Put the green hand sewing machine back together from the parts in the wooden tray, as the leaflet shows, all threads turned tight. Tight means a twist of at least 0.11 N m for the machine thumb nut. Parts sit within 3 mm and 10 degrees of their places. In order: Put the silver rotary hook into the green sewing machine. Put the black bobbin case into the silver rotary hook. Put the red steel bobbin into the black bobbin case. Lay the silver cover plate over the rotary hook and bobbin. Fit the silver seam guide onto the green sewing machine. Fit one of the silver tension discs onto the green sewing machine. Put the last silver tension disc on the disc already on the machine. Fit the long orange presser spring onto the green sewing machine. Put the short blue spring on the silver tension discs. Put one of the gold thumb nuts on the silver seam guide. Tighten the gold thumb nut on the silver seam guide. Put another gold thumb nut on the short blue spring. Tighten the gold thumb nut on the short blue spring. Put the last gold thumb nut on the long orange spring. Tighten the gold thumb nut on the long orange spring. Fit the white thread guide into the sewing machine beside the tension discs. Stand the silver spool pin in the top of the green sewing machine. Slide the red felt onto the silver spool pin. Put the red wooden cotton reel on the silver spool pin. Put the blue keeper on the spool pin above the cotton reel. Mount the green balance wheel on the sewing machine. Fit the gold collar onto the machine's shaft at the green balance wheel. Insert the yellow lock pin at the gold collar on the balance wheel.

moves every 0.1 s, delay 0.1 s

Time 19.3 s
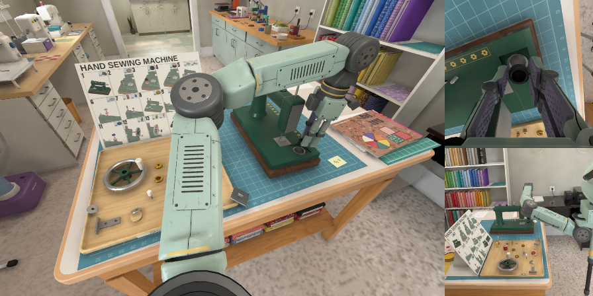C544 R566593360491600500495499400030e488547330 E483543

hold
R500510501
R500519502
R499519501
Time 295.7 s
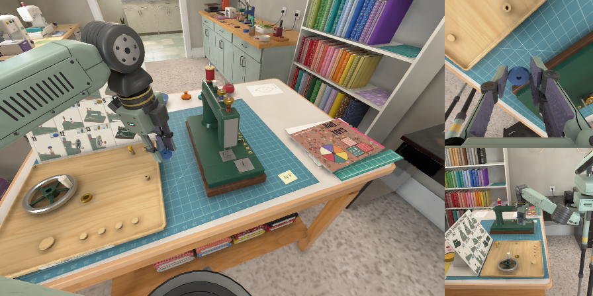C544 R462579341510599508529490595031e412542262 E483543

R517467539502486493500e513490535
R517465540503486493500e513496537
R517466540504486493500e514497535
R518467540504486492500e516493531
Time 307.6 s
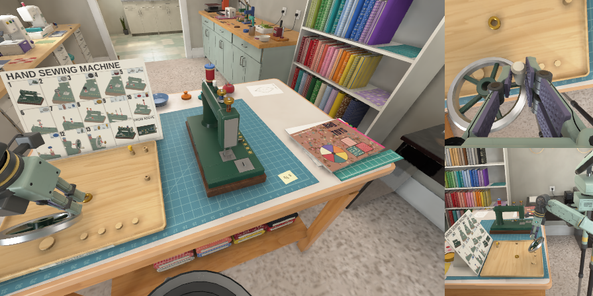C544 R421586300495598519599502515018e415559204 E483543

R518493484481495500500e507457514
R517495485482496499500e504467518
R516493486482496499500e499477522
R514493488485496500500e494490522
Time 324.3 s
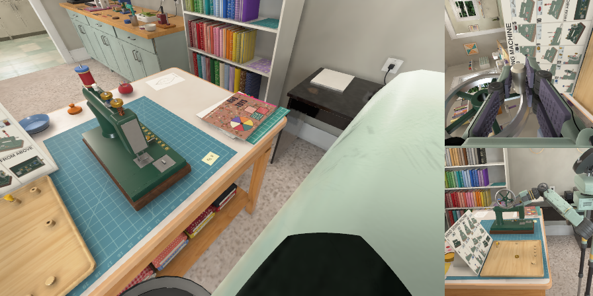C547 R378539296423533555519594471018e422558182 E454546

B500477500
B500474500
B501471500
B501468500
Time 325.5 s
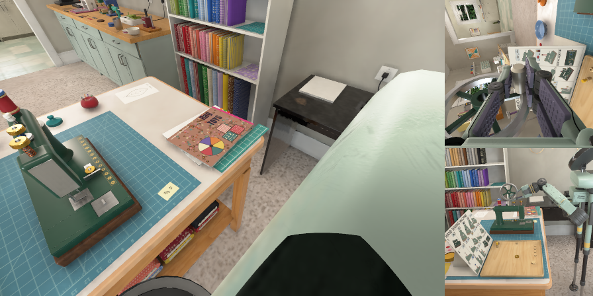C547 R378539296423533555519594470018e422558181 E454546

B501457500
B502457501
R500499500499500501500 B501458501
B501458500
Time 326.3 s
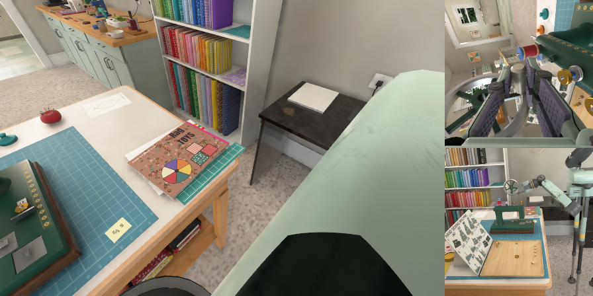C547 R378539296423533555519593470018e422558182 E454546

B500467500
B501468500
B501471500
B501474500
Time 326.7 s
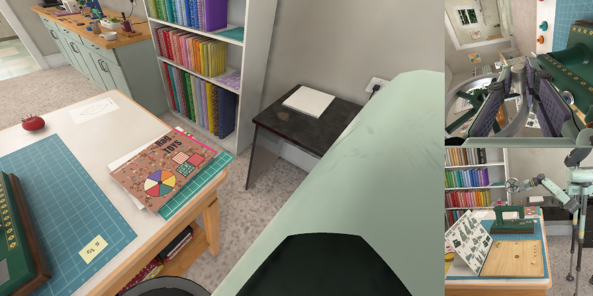C547 R378539296423533555519593470018e422558181 E454546

B500478500
B500481500
B500484500
B501488500
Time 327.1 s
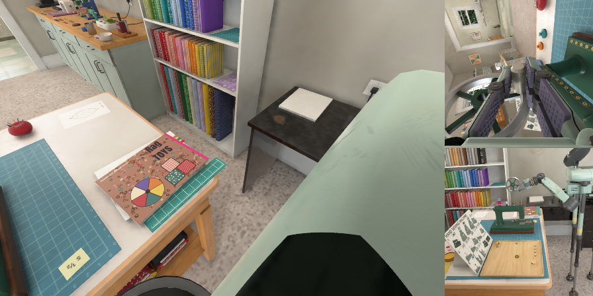C547 R378539296423533555519593470018e422558181 E454546

B501492500
B500495500
B502497500
B511493500
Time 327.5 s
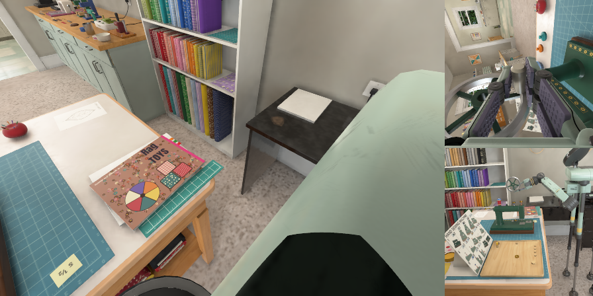C547 R378539296423533555519593470018e421558182 E454546

B525484501
B536476501
B541473500
B540474500
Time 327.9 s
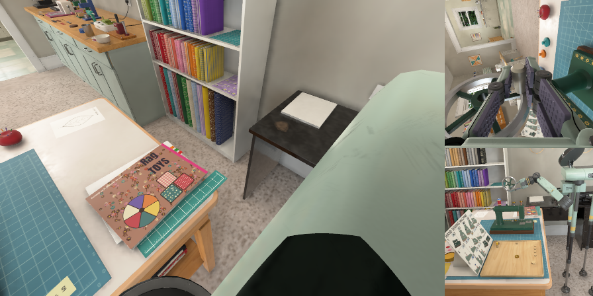C547 R378539296423533555519593470018e422558181 E454546

B531480500
B518488500
hold
hold
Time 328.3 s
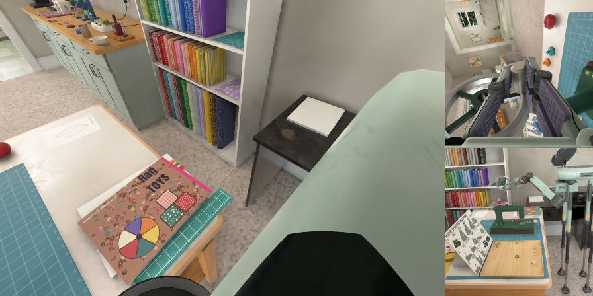C547 R378539296423533555519593470018e422558181 E454546

hold
hold
hold
hold
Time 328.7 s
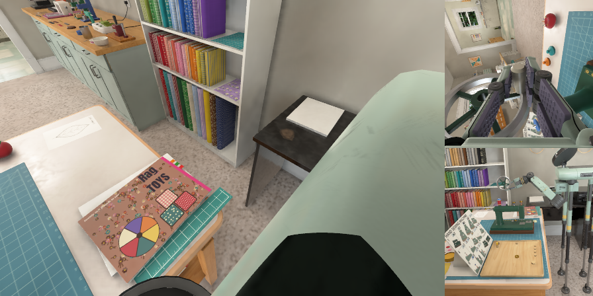C547 R378539296423533555519593470018e422558181 E454546

hold
E505499
E523496
E552492
E585487
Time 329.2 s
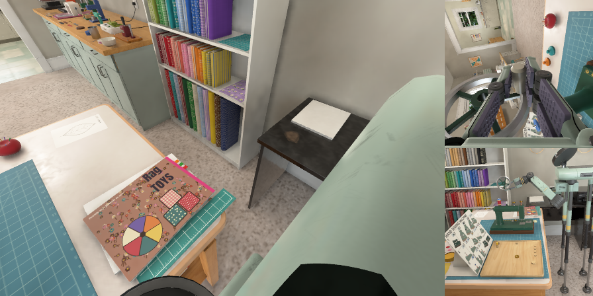C546 R384539306428533561516593468018e418558188 E459545

E614483
E635479
E646477
E649477
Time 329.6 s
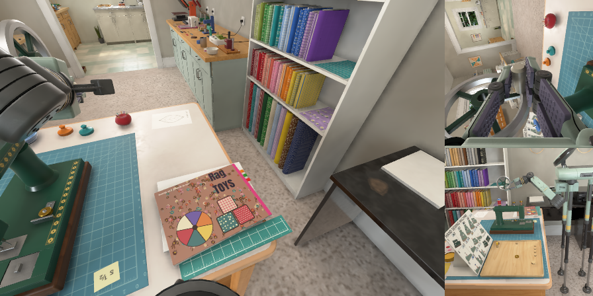C541 R440541353470533590497593464018e408560234 E490540

E641479
E622482
E594486
E560491
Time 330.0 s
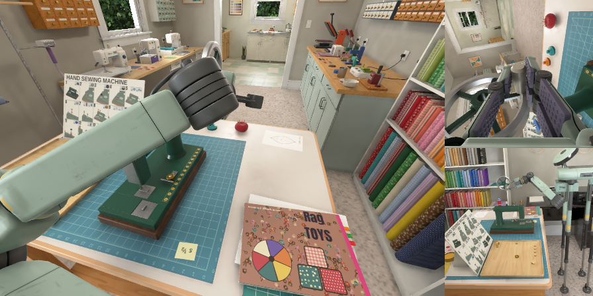C537 R515543363523533592479593471018e424562281 E523535

hold
hold
hold
hold
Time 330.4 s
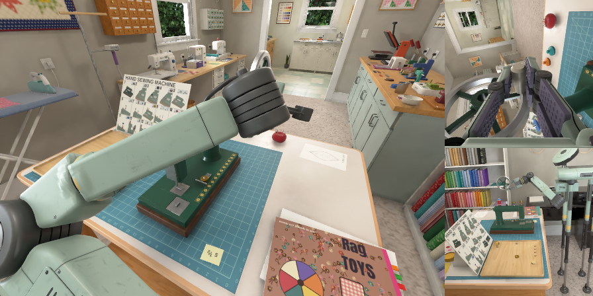C536 R529543361532533589476593474018e430562288 E529534

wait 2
R510499505500497500500
R522500512499493500500
R531503519498490501500
R534505524498487502500e544470539
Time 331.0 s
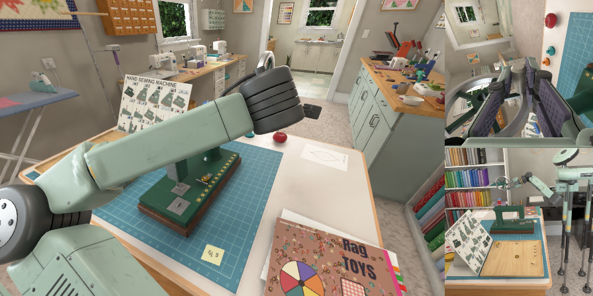C536 R535544364526535590478593470018e439552296 E529534

R532507527498485502500e553481546
R529509528498484501500e555494546
R522511528499484501500e550496535
R516513527499483501500
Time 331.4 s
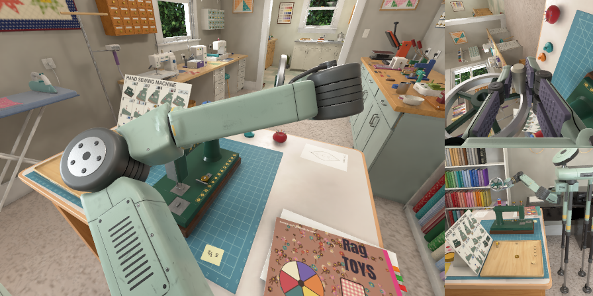C536 R549548377504540592485591461018e462547314 E529534

R509514526500483501500
R505515524501483501500
R501516524501483501500
R498517523501483501500
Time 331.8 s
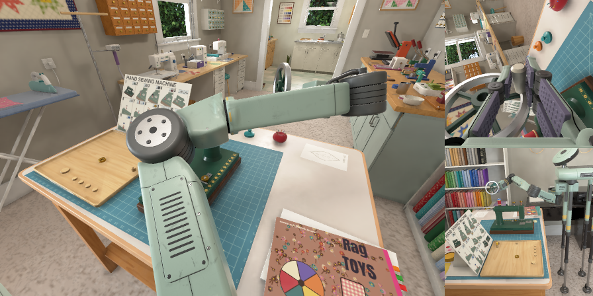C536 R553555388480541589496591458018e479545320 E529534

R495517522501483501500
R493518521501483501500e529503510
R491518520502483501500e527504508
R489518519502483501500
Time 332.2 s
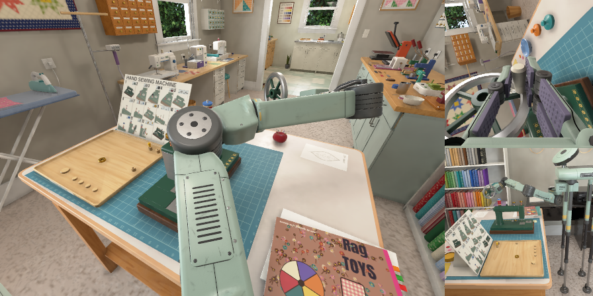C536 R550563398457540581507591459018e492547325 E529534

R487518518502484502500
R485519518503484502500
R483519516503483503500
R482519514503484503500e521510505
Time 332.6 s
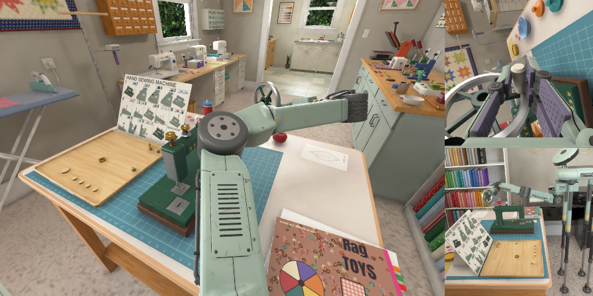C536 R545572407437537569516592465018e502553328 E529534

R479519514503484503500e522507504
R477518513503484504500e522509503
R476518511503484504500e522512503
R475518511503484505500e523513502
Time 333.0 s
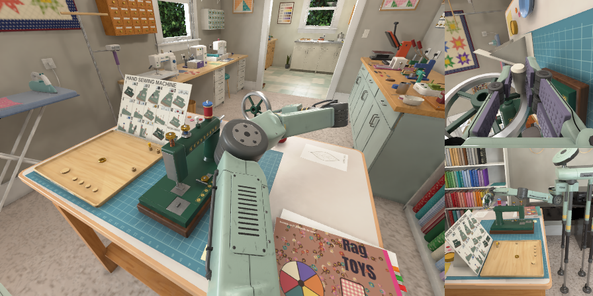C536 R535581413420531552519595474018e512557330 E529534

R476515510503486505500e521515503
R479512507502489504500e516516503
R484509504501492503500
R491505502501495502500
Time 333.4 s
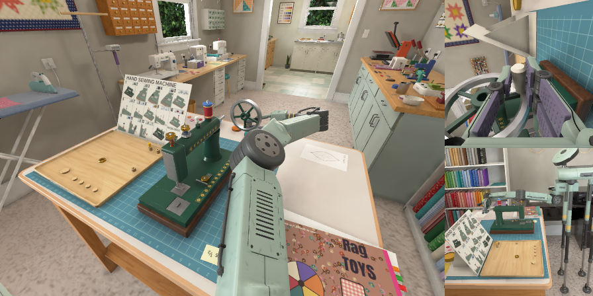C536 R525588417410524535519597482018e519564331 E529534

R496501500
hold
R499498500499500501500
R500498500
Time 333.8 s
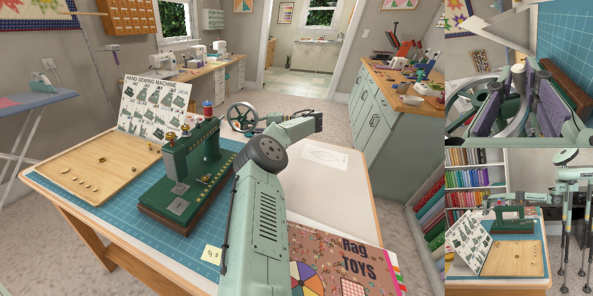C536 R524589418408523533518597484018e520565331 E529534

hold
R499499500
R490498504499500500500
R481498509
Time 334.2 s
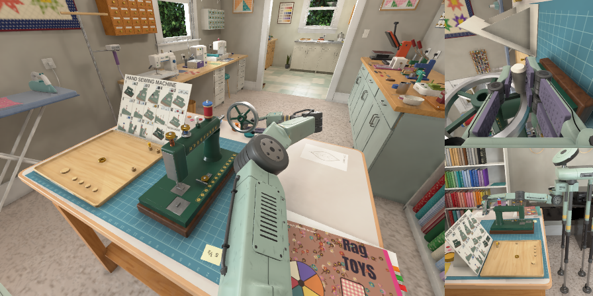C536 R523589418408523533518597483018e519565331 E529534

R474498513
R472499514
R475499511
R481498506
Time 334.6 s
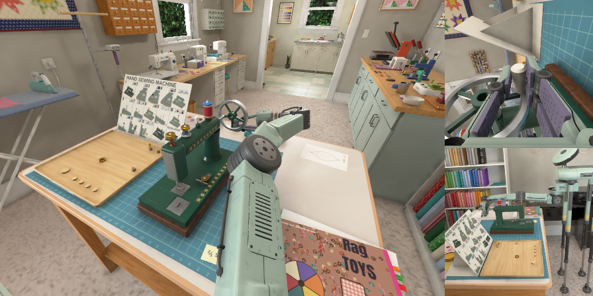C536 R512589424408524532519597483018e515566331 E529534

R489498502
hold
hold
hold
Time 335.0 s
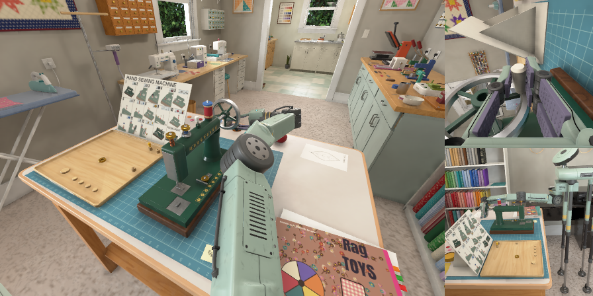C536 R508589425408523533519597483018e512565332 E529534

R500498500499500501500
R499498499
R499498498
R498498497500499501500
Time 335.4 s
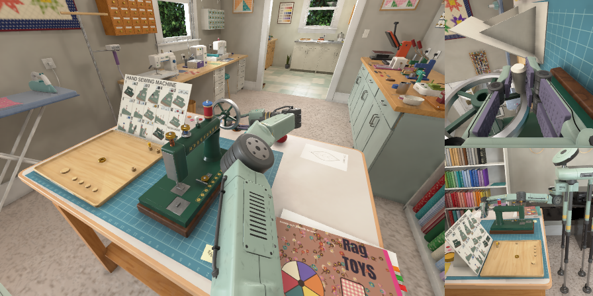C536 R508589425408523533518597482018e512565332 E529534

R498498496
R498499496
R498498495
R498498495
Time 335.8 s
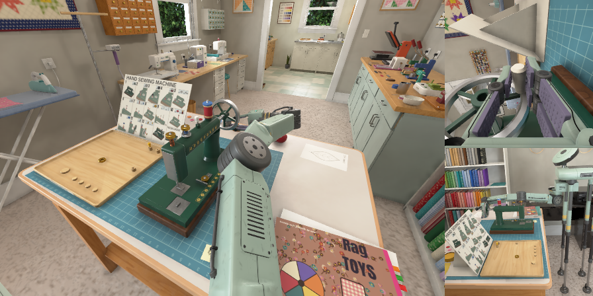C536 R507589424408523532518597483018e510564331 E529534

hold
hold
hold
R497498492
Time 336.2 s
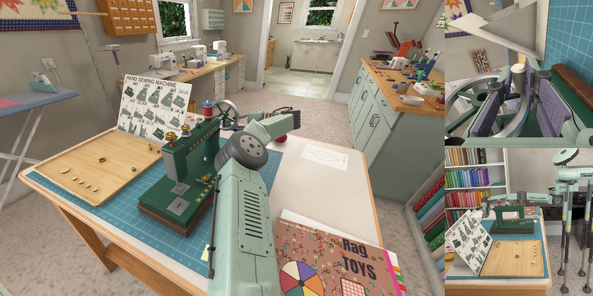C536 R506589423408523532518597483018e509563331 E529534

R492498484
R490498482
R491499483
R493499486
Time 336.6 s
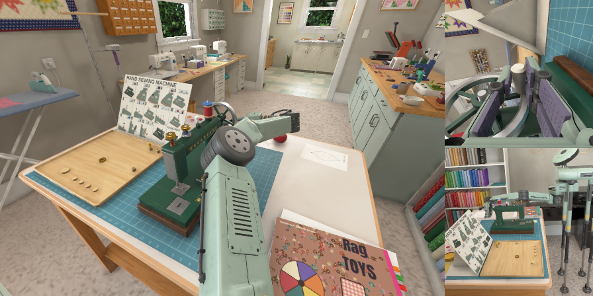C536 R503589416408522533518597483018e500559330 E529534

R494498488
hold
R499498498
hold
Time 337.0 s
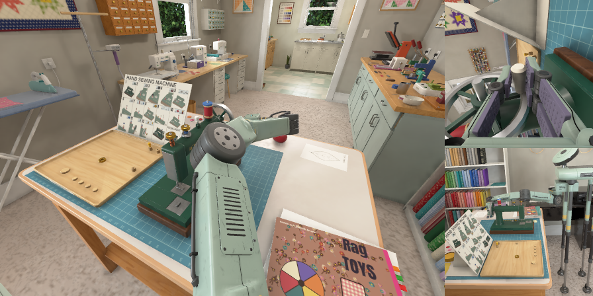C536 R501589413408523532518597483018e496557329 E529534

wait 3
R499498499
hold
hold
R499499499500500500514
hold
hold
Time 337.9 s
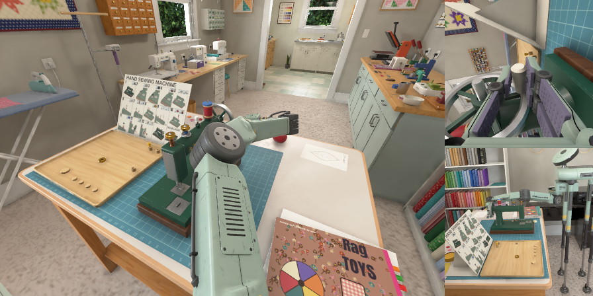C536 R501588413408523532518597483023e496557329 E529534

hold
hold
hold
hold
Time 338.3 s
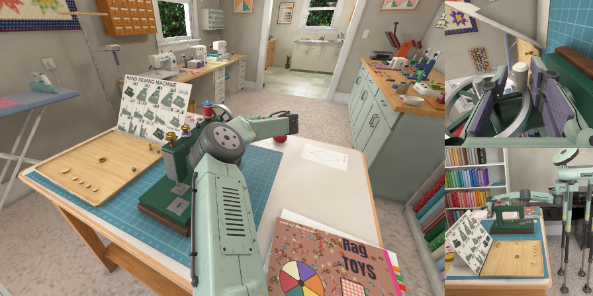C536 R501588413408523532518597483032e496557329 E529534

hold
hold
hold
R501501500
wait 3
R515495497501503499510
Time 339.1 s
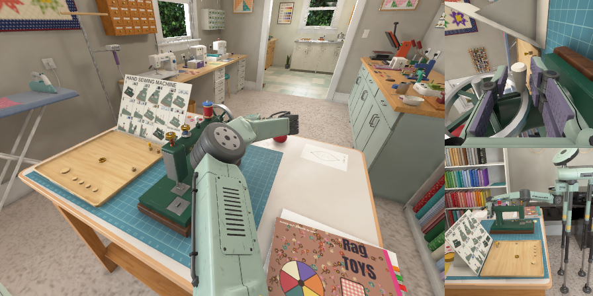C536 R501589413408523532518597482032e496557329 E529534

R531491493502507497500
R543485488504513494500
R545482486506517491500
R543477483508519488500
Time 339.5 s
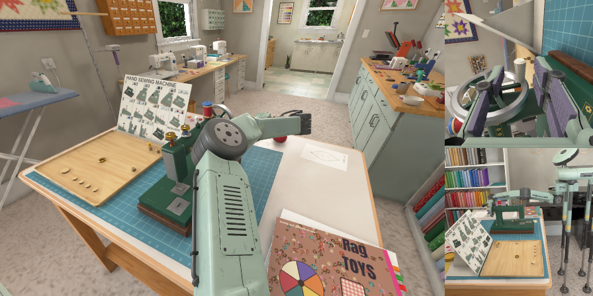C536 R515584409415527546522596484042e495550327 E529534

R540475480508519486500
R535473478507518484500e475483487
R532471476507517482500
R525470473506514479500
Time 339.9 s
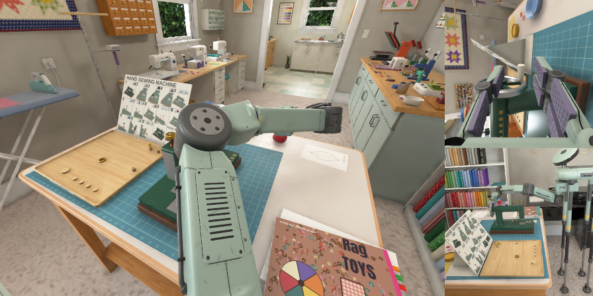C536 R532573400440536571539591487042e485542321 E529534

R519471471505512478500
R513472470504510476500
R507473470502508475500
R501476471500505475500
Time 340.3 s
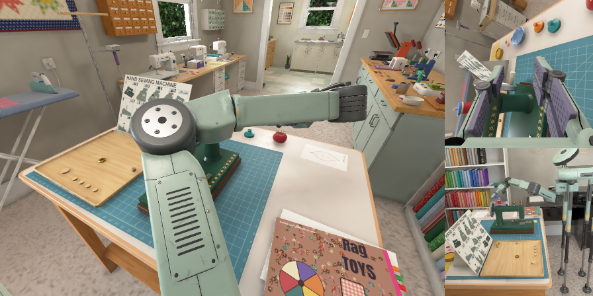C536 R540560386468547582565574483042e470541315 E529534

R496477471499502474500
R490479471498500474500
R486480471496498475500e475520494
R483482472494496475500e477516491
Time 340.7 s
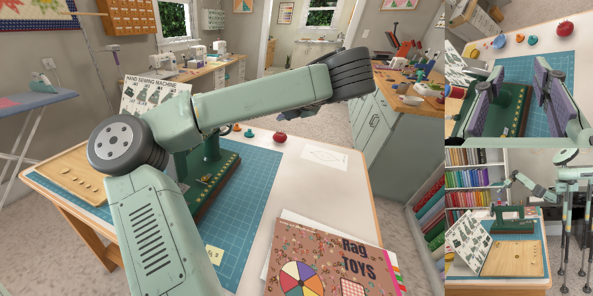C536 R538550373491556582587544480042e458548311 E529534

R481484472493495475500e474506482
R481487475493494479500e477503482
R483490480494494483500e481501483
R487494487495495488500e486498485
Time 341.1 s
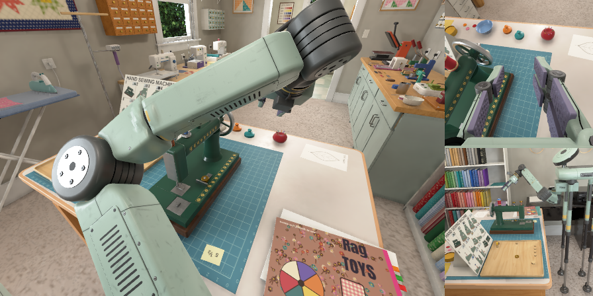C536 R530544362506564576598511483042e448550304 E529534

R491496492496497492500e490496487
R496498497
hold
R500500500
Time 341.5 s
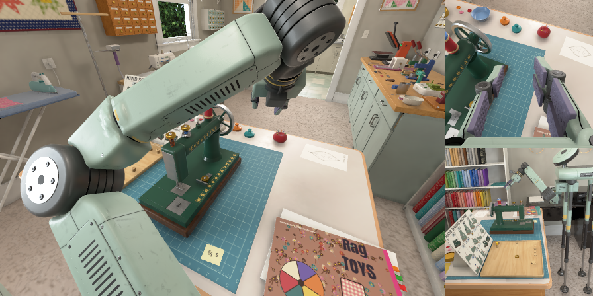C536 R527542358510567574599500487042e445549301 E529534

hold
hold
B498503500
B497509500
B495515500
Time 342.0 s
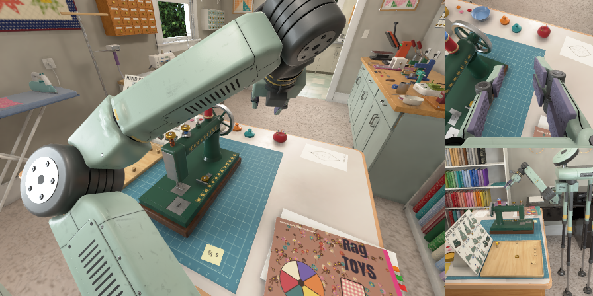C536 R527542358509567574599501487042e444549301 E529534

B493520500
B490526500
B489530500
B488533500
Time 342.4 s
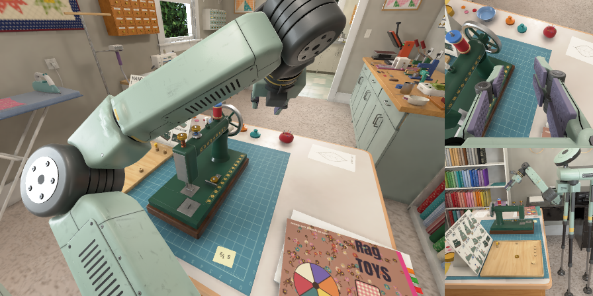C536 R527542358509567574599501487042e443549301 E529534

B487536500
B486540500
B486541500
B485541500
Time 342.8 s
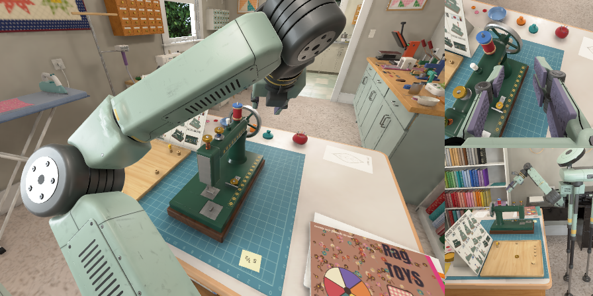C536 R527542358509567574599500487042e443549301 E529534

B485540500
B486538500
B488536500
B488534500
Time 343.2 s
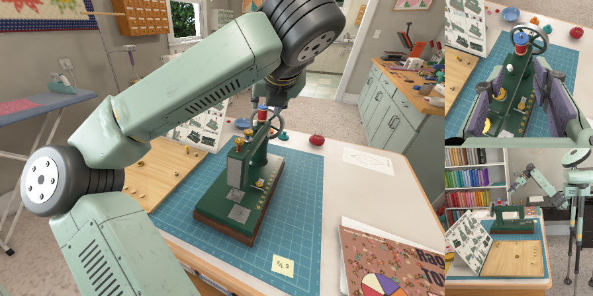C536 R527542358509567574599500487042e443549301 E529534

B489529500
B491524500
B493520500
B495514500
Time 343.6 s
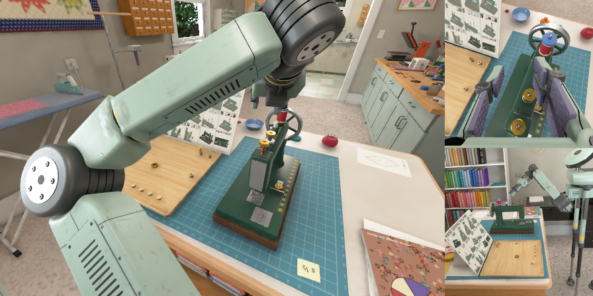C536 R527542358510567574599500487042e444549301 E529534

B497509500
hold
hold
R487503506497498500500
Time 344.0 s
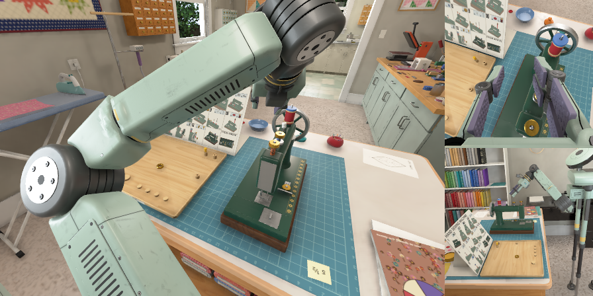C536 R527542358510567574599500487042e445549301 E529534

R471506512494497500500
R459511517492496501500e485505485
R455515519490496501500e484500480
R453517520489495501500
